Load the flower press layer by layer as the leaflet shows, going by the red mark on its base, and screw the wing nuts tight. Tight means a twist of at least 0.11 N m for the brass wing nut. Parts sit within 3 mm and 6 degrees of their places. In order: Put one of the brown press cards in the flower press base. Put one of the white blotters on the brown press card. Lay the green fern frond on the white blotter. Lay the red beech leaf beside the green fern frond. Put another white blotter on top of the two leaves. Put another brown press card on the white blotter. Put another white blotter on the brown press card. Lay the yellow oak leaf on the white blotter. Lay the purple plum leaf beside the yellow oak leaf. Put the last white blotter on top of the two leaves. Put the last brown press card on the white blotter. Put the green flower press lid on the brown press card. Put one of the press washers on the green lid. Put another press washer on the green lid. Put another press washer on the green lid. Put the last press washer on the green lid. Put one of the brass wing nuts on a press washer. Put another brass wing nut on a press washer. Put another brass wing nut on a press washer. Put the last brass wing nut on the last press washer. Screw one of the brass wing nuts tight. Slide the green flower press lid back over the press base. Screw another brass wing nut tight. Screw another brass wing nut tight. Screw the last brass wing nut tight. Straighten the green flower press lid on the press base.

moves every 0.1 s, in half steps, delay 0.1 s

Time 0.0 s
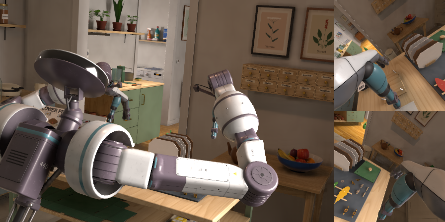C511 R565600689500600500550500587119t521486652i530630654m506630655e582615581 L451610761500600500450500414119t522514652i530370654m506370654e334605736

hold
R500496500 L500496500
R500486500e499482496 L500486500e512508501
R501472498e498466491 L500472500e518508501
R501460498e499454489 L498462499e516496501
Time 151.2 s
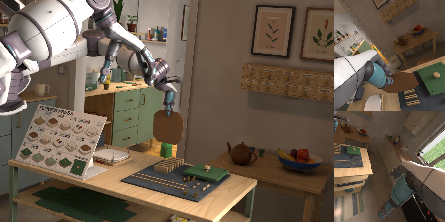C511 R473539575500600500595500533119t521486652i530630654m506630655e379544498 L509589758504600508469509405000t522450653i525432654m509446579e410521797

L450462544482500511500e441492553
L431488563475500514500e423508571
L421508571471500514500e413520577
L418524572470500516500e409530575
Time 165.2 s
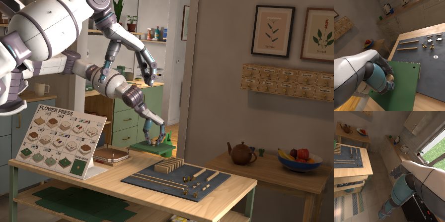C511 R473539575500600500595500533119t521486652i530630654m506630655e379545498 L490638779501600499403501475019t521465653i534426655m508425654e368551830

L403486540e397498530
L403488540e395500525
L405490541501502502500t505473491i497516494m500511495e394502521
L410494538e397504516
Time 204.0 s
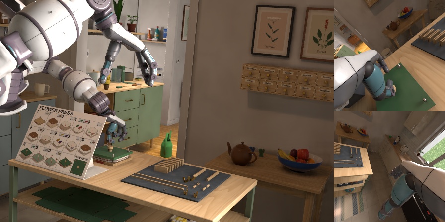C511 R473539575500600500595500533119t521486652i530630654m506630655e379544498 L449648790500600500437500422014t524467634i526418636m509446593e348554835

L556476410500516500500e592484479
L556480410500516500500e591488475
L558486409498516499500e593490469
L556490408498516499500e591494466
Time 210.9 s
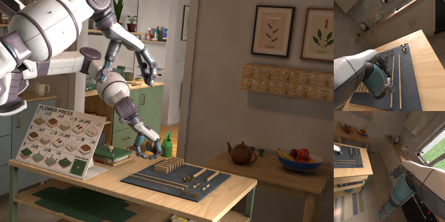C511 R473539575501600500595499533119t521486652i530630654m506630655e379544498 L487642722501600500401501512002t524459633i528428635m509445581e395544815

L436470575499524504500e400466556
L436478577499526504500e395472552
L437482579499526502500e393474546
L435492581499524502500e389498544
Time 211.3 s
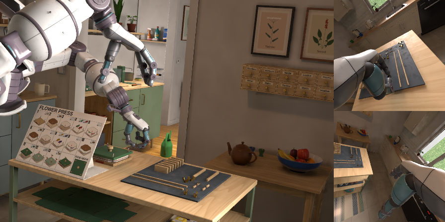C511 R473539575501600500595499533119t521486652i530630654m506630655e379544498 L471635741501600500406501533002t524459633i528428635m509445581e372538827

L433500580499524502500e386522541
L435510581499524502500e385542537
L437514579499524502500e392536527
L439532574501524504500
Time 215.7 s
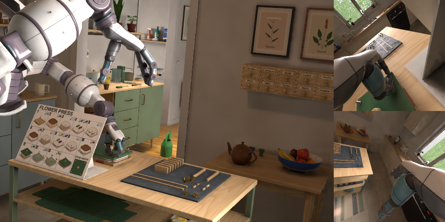C511 R473539575500600500595500533119t521486652i530630654m506630655e379544498 L448659768500600499423501564011t525465634i526421635m509446589e340556836

Lt499503500i499495500m500500505
hold
L500488500
L500470500
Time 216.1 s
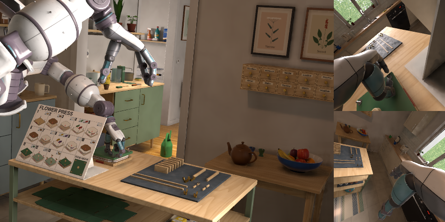C511 R473539575500600500595500533119t521486652i530630654m506630655e379545498 L448659768500600499423501564014t524466634i526418635m509445592e340556836

L500468500e494484500
L500484500e500486500
Le500498500
hold
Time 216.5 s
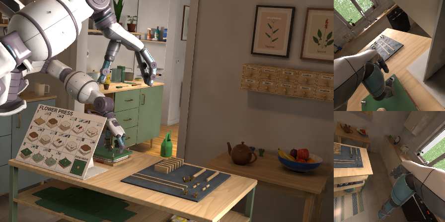C511 R473539575501600500595500533119t521486652i530630654m506630655e379544498 L448654768501600499423501564014t524466634i526417635m509445592e339554836

hold
L537488482500498500500
L573472463500494500500
L591466452500494500500e597478483
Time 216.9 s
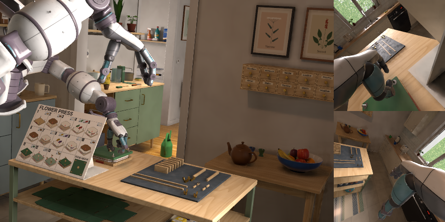C511 R472538575501600500595499533119t521486652i530630654m506630655e379544498 L455651764500600499422501562014t524466634i526417635m509445592e347553835

L589470451500494500500e596478478
L588468455500490500500e591480475
L588466457501488498500e586482471
L586470455501486498500e584484469
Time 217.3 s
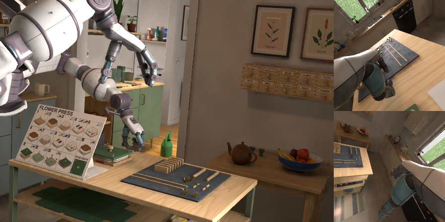C511 R473539575501600500595500533119t521486652i530630654m506630655e379544498 L477644754500600499417500556014t524466634i526417635m509445592e367548830

L586478455501484498500e585488465
L589486453501482498500e585492460
L593486454501480498500e584494456
L593494454501478498500e583500451
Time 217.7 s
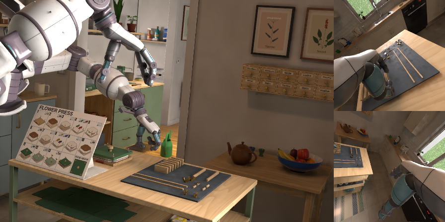C511 R473539575500600500595500533119t521486652i530630654m506630655e379544498 L497641744499600499410500543014t524466634i526417635m509445592e386546821

L591504454501478498500e582510449
L591506454501476496500e581514445
L588514455501474498500e580518440
L588520455501470498500e577524435
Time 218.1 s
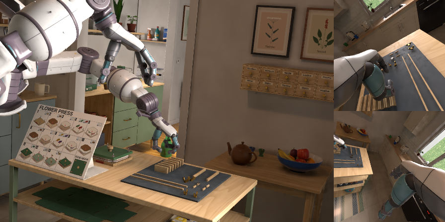C511 R472539575500600500595500533119t521486652i530630654m506630655e379545498 L514642735499600499404499529014t524466634i526417635m509445592e404548809

L588524455501468498500e575528430
L586530456503466497500e574534426
L585534458503466497500e571536421
L581536459501466498500e565538419
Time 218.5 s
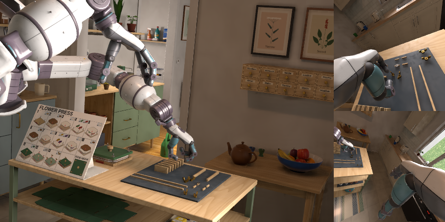C511 R473539575500600500595500533119t521486652i530630654m506630655e379545498 L533648726499600499400499504014t524466634i526417635m509445592e421555793

L576536462501466496500e558536417
L561544470503468497500e550540423
L546544478503472497500e538538434
L524548488501482498500e523536459
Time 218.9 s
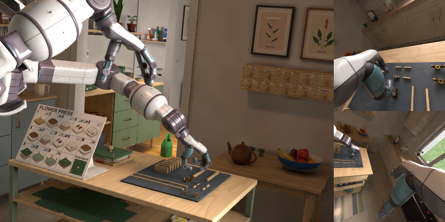C511 R473539575500600500595500533119t521486652i530630654m506630655e379544498 L547657719499600499402499481014t524466634i526417635m509445592e432563776

L509544498501492498500e508528479
L499530504
hold
hold
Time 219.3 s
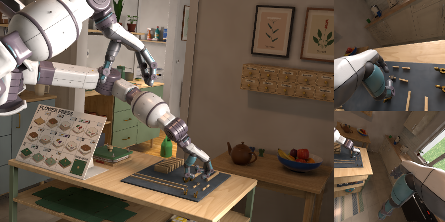C511 R473539575501600500595500533119t521486652i530630654m506630655e379544498 L548663719500600499403499478014t524466634i526417635m509445592e433566774

hold
L500502500
hold
hold
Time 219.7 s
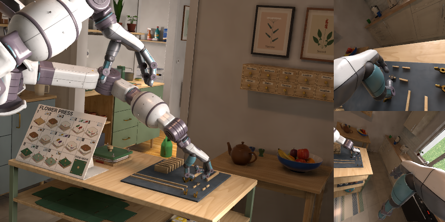C511 R473539575500600500595500533119t521486652i530630654m506630655e379544498 L548663719500600499403500478014t524466634i526417635m509445592e433566774

hold
hold
L507506498
L513514498
L511518497
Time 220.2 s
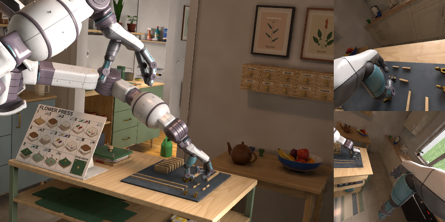C511 R472539575501600500595500533119t521486652i530630654m506630655e379544498 L550665719499600499403499478014t524466634i526417635m509445592e434568772

L507516498
L502516499
L500516500
L498510499
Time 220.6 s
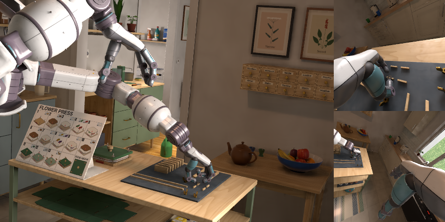C511 R473539575500600500595500533119t521486652i530630654m506630655e379544498 L550668718500600499403499478014t524466634i526417635m509445592e434571771

hold
hold
Lt500498500i500502500
Lt500495500i501505500
hold
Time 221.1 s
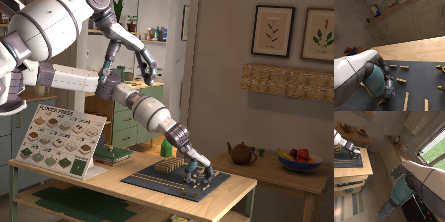C511 R473539575500600500595500533119t521486652i530630654m506630655e379544498 L550669718500600499403500478012t524465634i526419635m509445592e434571771

Li501505500
Li500505500
Lt500499500i500505500
Lt500498500i500505500
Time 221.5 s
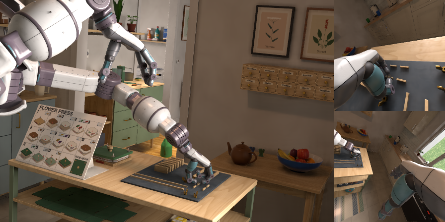C511 R473539575500600500595500533119t521486652i530630654m506630655e379544498 L550669718500600499403500478005t524461634i527426636m509445592e434571771

Lt500497500i501505500
Lt500499500i500501500
Lt500499499i500501499
Lt500497498i500502498m500501496
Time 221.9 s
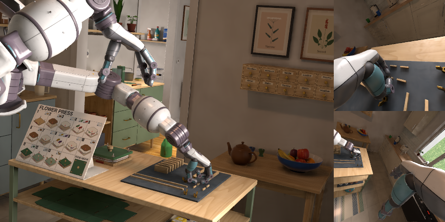C511 R472539575501600500595500533119t521486652i530630654m506630655e379544498 L550668718500600499403500478003t524460634i527428636m509445592e434571771

hold
Lt501496499i501504499
Lt501497499m500500496
Lm500500496
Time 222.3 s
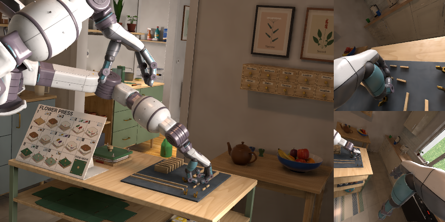C511 R473539575500600500595500533119t521486652i530630654m506630655e379544498 L550668718500600499403500478001t524459633i527429635m509446588e434571771

L500500500m500500496
L500494500m500500496
L497484503
L478466512500504500500t500499500m500499497e486470533
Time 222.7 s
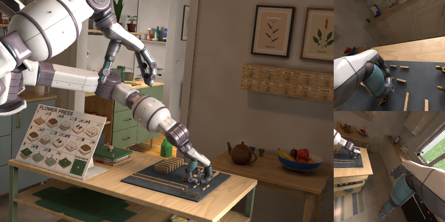C511 R473539575500600500595500533119t521486652i530630654m506630655e379544498 L550667718500600499403500478001t524458633i527429636m509446583e434570772

L455456524500510500500e472456559
L433456537500514500500t500498499e456456579
L418462545500518500500e444460590
L411462547499518502500e436460592
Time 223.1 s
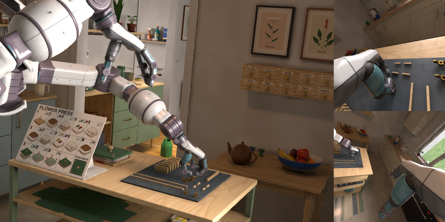C511 R473539575500600500595500533119t521486652i530630654m506630655e379544498 L539659724501600500401501485001t524459633i528430635m509445581e425561787

L411464547499518502500e432464588
L414462545499518502500e428462583
L409466546499520504500e424464576
L411464547499520504500e418464572
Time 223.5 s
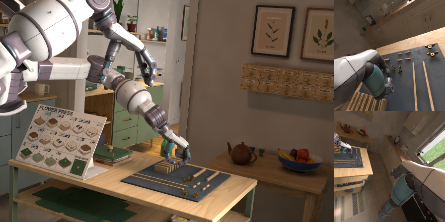C511 R473539575500600500595500533119t521486652i530630654m506630655e379545498 L520651734501600500400501499001t524459633i528430635m509445581e409553805

L409468548499518502500e418468567
L407476548499518504500e414472564
L409472548499520504500e410472559
L408476550499520502500e405474555
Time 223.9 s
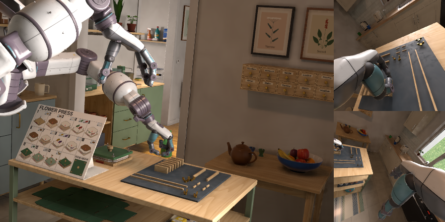C511 R473539575501600500595499533119t521486652i530630654m506630655e379544498 L498643745501600500401501515001t524459633i528430635m509445581e390547819

L406482550499518502500e401480552
L404486549499518504500e401484546
L404488549499518504500e398486541
L404494551499518502500e394490535
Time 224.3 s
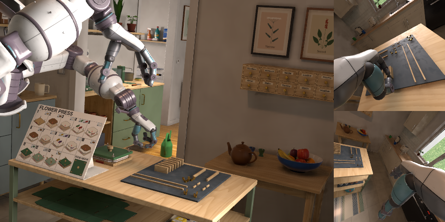C511 R473539575501600500595499533119t521486652i530630654m506630655e379545498 L477639755501600500404501528001t524459633i528430635m509445581e368544829

L404498551499518502500
L406498550499518502500e385514529
L404508551499518504500e383532524
L404510551499520504500
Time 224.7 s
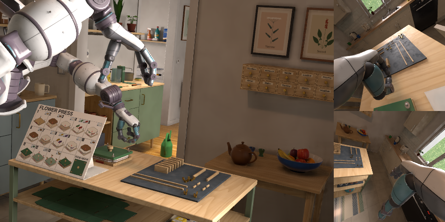C511 R473539575500600500595500533119t521486652i530630654m506630655e379545498 L456640765501600500409501541001t524459633i528430635m509445581e342547835

L406508551499520502500
L404514549499518504500
L407516548499518504500
L409518548499518502500
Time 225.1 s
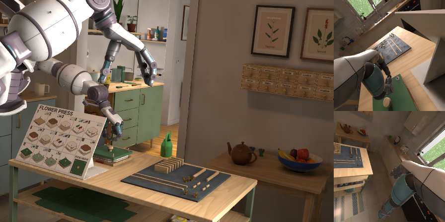C511 R472539575501600500595500533119t521486652i530630654m506630655e379545498 L438641774501600500414501552001t524459633i528430635m509445581e316553836

L416522546499518502500
L428528539499516502500t501498499
L443534531499512502500
L467540520501508504500
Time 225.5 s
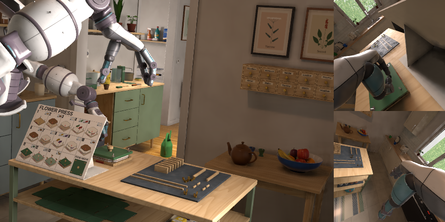C511 R472539575501600500595499533119t521486652i530630654m506630655e379545498 L420647784502600499422502563001t524459633i528430635m509445581e298558832

L488544507
L500530500
L500510500500500500500
hold
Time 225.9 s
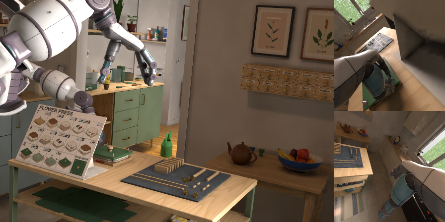C511 R473539575500600500595500533119t521486652i530630654m506630655e379545498 L419653785500600500423500564001t524459633i528430635m509445581e299559833

hold
hold
hold
hold
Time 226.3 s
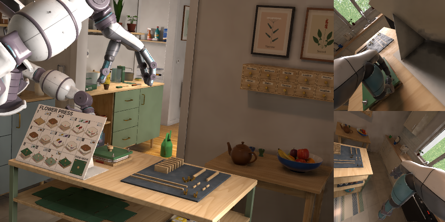C511 R472539575501600500595500533119t521486652i530630654m506630655e379545498 L418653785500600500423500564001t524459633i528430635m509445581e299559833

hold
L501506498
L501510498
L501512498
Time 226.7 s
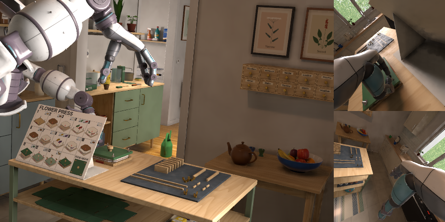C511 R473539575500600500595500533119t521486652i530630654m506630655e379545498 L418654784500600500423500564001t524459633i528430635m509445581e300559833

L502512499
L502512499
L500510500
hold
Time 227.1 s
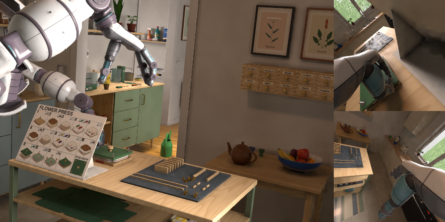C511 R473539575501600500595500533119t521486652i530630654m506630655e379544498 L418656784500600500423500564001t525459633i528430635m509445581e301559833

L500506500
hold
hold
hold
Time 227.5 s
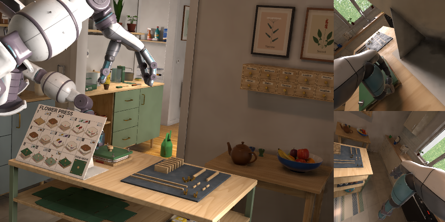C511 R473539575500600500595500533119t521486652i530630654m506630655e379545498 L418657784500600500423500564001t525459633i528430635m509445581e301559833

L500510500
L500520500
hold
L502504501
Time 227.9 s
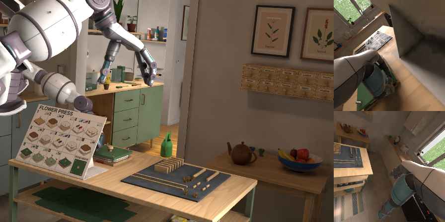C511 R473539575500600500595500533119t521486652i530630654m506630655e379545498 L419660784500600500423500564001t525459633i528430635m509445581e303559834

L500500500
hold
Lt501498500
Lt500499500i500501500
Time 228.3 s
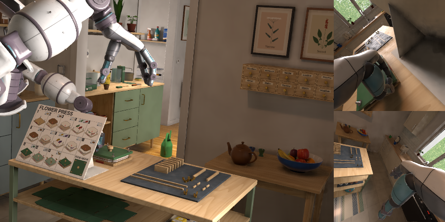C511 R472539575501600500595500533119t521486652i530630654m506630655e379545498 L418660784500600500423500564001t525459633i528430635m509445581e303559834

Lt500501500i500499500
hold
Lt500502500i500498500
Lt500502500i500498500
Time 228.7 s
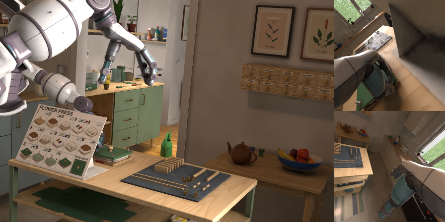C511 R473539575500600500595500533119t521486652i530630654m506630655e379545498 L418660784500600500423500564003t525460633i528429635m509445581e303559833

Lt500504500i499496500
Lt500506500i499491500m500501503
Lt500507500i498488500m500500507
Lt500504500i498489500m500500508
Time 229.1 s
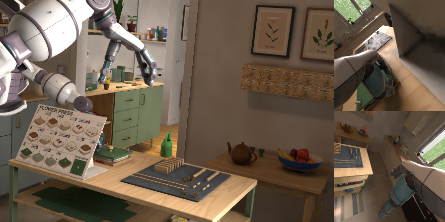C511 R473539575500600500595500533119t521486652i530630654m506630655e379545498 L418660784500600500423500564012t525466633i527421635m509446584e303559834

Lt499500500i498492500m500500507
Lt500499500i499495500m500500505
L500498500t500499500
L500482500i499499501m500500502
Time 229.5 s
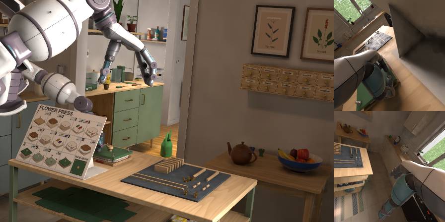C511 R473539575500600500595500533119t521486652i530630654m506630655e379545498 L418659784500600500423500564017t524467633i525413635m509446592e302559833

L500466500i500502501
L500472500i500504500
hold
hold
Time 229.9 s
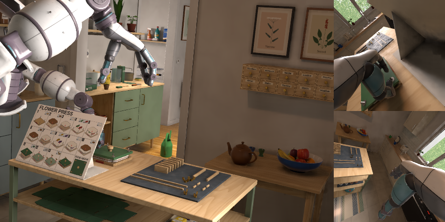C511 R472539575501600500595500533119t521486652i530630654m506630655e379545498 L418655784500600500423500564015t524467633i525416635m509446593e300559833

Li500501500
hold
hold
L532478482t500505500i500496500
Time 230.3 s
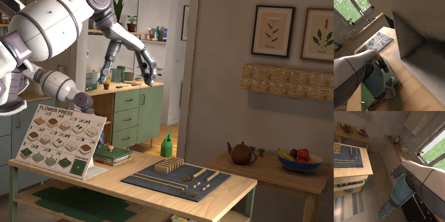C511 R473539575500600500595500533119t521486652i530630654m506630655e379545498 L419655784500600500423500564015t524466633i526417635m509446593e300559833

L566460465500502500500t500508500i499492500
L589466453t500509501i499491500
L594486449500502500500t500506500
L597494447500504500500
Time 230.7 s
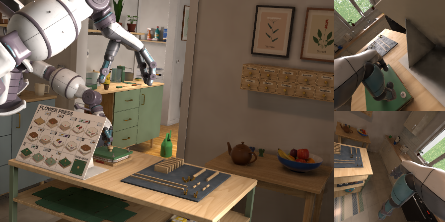C511 R473539575500600500595500533119t521486652i530630654m506630655e379545498 L438649774499600500424500565028t524476633i525408635m509446593e321555836

L594498449
L594500449499502498500e619486491
L592502448e617486484
L594502449501502498500
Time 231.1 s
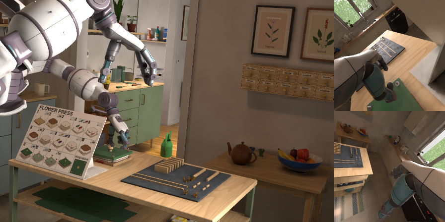C511 R472538575501600500595500533119t521486652i530630654m506630655e379544498 L456648764500600499425500566029t524476633i525408635m509446593e347552835

L594506449
L596502449501502498500
L596502449501504498500e602498465
L594504449e602500459
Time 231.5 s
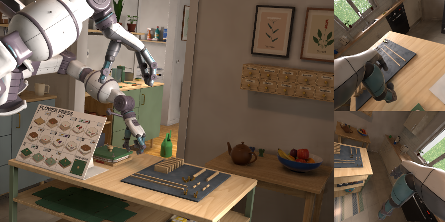C511 R473539575500600500595500533119t521486652i530630654m506630655e379544498 L480649752499600500427499568029t524476633i525408635m509446593e372552828

L594502449499502498500e595504455
L594502450499502498500e589508453
L594502450501502498500e586512450
L592506448501502498500e585518446
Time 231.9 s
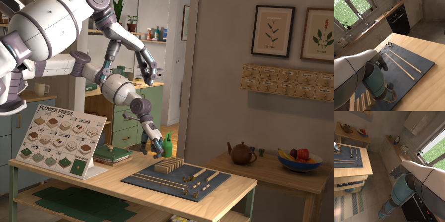C511 R473539575500600500595500533119t521486652i530630654m506630655e379545498 L500650741499600499428500570029t524476633i525408635m509446593e393554818

L596502449e580516440
L596504451501502498500e577520437
L593508452e576526433
L589512453501502498500e570530431
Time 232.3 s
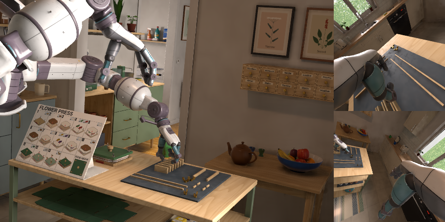C511 R473539575500600500595500533119t521486652i530630654m506630655e379544498 L519651731498600499429500571029t524476633i525408635m509446593e410559804

L584512456e564530431
L574520461501502496500e554532437
L557532471501502498500e542534443
L534538485
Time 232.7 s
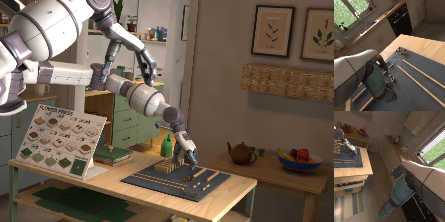C511 R473539575500600500595500533119t521486652i530630654m506630655e379545498 L535656723498600499430500572029t524476633i525407635m509446593e423567790

L513540498
L499532504
L499510504
hold
